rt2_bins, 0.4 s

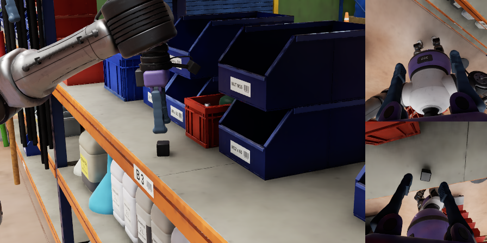R 333 -456 78, 2 -6 -100, -95 -31 0, 61. L 304 -48 308, 0 0 -100, 0 -100 0, 100. Camera -739 -949 405, 89 37 -27, 38 -93 -2

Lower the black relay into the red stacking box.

0 128 128 108 128 128 128 99 128 128 107 128 128 128 0
